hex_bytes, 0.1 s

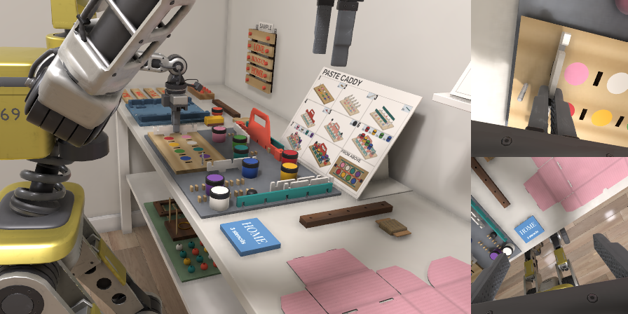R 145 79 647, 0 100 0, 4 0 -100, 110. L -176 442 1344, -1 100 0, 40 0 -92, 6. Base. Camera 487, 2 37 93, 100 -6 0

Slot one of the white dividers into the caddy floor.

80080080080080080000080B80081A800800800FFF800800800
